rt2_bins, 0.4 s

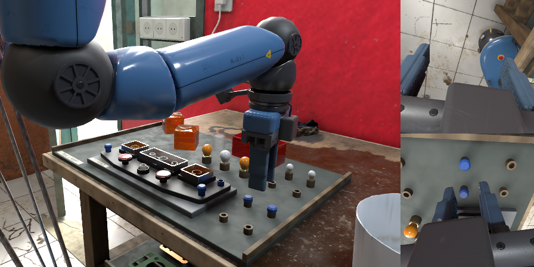R 362 -274 77, 0 1 -100, -99 -14 0, 31. L 406 444 145, 0 0 -100, 0 -100 0, 94. Base. Camera -122 -510 320, 76 58 -30, 61 -79 3

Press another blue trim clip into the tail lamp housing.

0 129 113 112 128 129 119 170 128 128 128 128 128 128 0 128 128 128
